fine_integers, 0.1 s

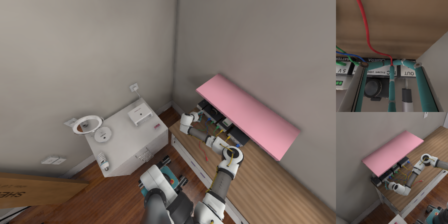R 674 206 798, 75 -5 -66, 36 87 34, 7, tips 0 -9 200, 7 5 199, -10 6 198. Base. Camera 129 47 1758, 30 35 -89, 76 -65 0
67359,20581,79831,6099,22165,2101,672,0,-866,19953,681,522,19931,-1028,625,19835,0,0,0

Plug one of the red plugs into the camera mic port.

67814,20342,79929,6718,22026,2423,0,0,-447,19808,145,131,19706,-847,498,19778,8,-6,-1
